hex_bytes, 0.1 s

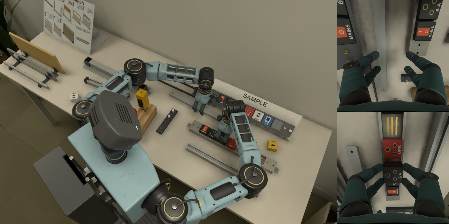R 227 1102 580, -4 100 0, -53 -2 -85, 37, tips 19 -26 130, 19 27 131, -19 27 131, -19 -26 130. L 136 1090 731, 0 100 -1, -53 -1 -85, 55, tips 19 35 131, 19 -36 131, -19 -36 131, -19 35 131. Base. Camera 1902, -3 84 54, 100 3 0

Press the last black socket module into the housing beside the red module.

8077FB8367DC7DE80DCE8800800800800800800800800800800800800800800800800800800828800800800800800800800800800800800800800800800
